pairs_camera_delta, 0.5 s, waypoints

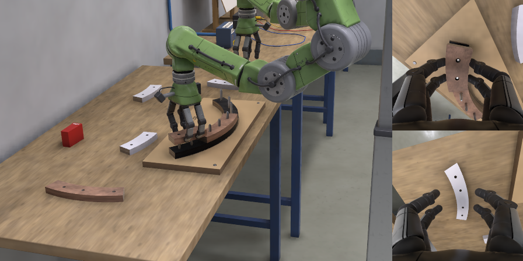R 186 -264 2228, 4 93 37, -49 34 -80, 66, tips 18 -41 147, 18 41 146, -18 41 146, -18 -41 147. L -26 6 1690, 4 92 38, -55 -29 78, 37, tips 19 26 146, 18 -27 146, -18 -27 146, -18 26 146. Base. Camera 710, -5 -93 -37

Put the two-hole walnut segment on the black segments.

R: position x=+0 y=+0 z=+0 grip=+1 index index_x=+0 index_y=+1 index_z=+0 middle middle_x=+0 middle_y=+0 middle_z=+0 ring ring_x=+0 ring_y=+0 ring_z=+0 | L: position x=+1 y=+23 z=+10 rotation rx=+0.0 ry=+0.0 rz=+0.0 grip=-15 thumb thumb_x=+0 thumb_y=-26 thumb_z=-11 index index_x=+0 index_y=+38 index_z=-18 middle middle_x=+0 middle_y=+38 middle_z=-18 ring ring_x=+0 ring_y=-37 ring_z=-17 | base forward=+0 left=+0 turn_left=+0.0
